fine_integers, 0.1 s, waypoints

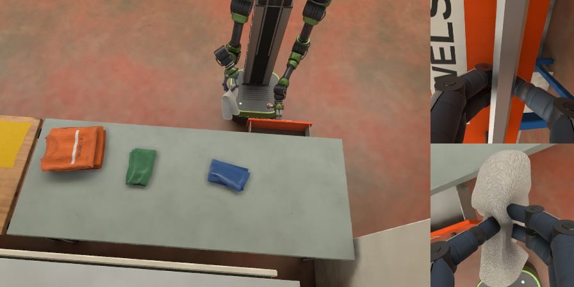R 521 -258 1001, 54 -1 -84, -23 -96 -14, 5, tips 0 -10 142, 12 12 146, -12 12 146. L 550 113 675, 98 1 -17, -17 0 -98, 0, tips 0 9 142, 12 2 143, -12 1 143. Base. Camera 1602 -307 2599, -40 -1 -91, -6 100 2
52053,-25776,100078,-29166,4106,-8656,479,0,-966,14197,1151,1231,14617,-1152,1216,14591,54958,11263,67500,-13425,13281,-11109,0,0,908,14211,1151,158,14301,-1152,96,14291,0,0,0

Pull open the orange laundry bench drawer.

51980,-25837,100081,-29206,4149,-8562,47,0,784,13274,1152,-575,13803,-1152,-570,13763,52962,11133,67700,-13389,13269,-11129,0,0,-965,13207,1151,1232,13702,-1151,1122,13758,20,42,-2
